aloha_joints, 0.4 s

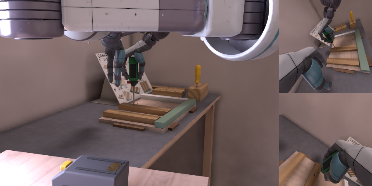R joints 129 25 -115 107 61 -50 69, 713 87 1035, 3 -1 -100, 88 48 2, 35, tips 5 27 151, 30 78 153, 8 87 155. L joints 113 83 -91 138 68 -58 37, 530 278 1064, 0 0 -100, -91 40 0, 60, tips 21 -18 154, 29 -98 155, 6 -98 154. Torso joints 485. Base. Camera -450 855 1259, 80 -56 -21, -57 -82 0
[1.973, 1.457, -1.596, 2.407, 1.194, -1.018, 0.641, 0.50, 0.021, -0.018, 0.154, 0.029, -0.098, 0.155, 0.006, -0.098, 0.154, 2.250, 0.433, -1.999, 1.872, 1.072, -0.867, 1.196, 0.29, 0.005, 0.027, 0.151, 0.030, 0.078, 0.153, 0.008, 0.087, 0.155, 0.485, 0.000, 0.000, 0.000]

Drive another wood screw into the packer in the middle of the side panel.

[1.976, 1.455, -1.594, 2.404, 1.197, -1.019, 0.640, 0.50, 0.022, -0.018, 0.154, 0.029, -0.098, 0.155, 0.006, -0.098, 0.154, 2.241, 0.432, -2.007, 1.870, 1.059, -0.863, 1.203, 0.17, 0.023, 0.063, 0.142, 0.029, 0.061, 0.147, 0.007, 0.073, 0.150, 0.483, 0.000, 0.000, 0.000]
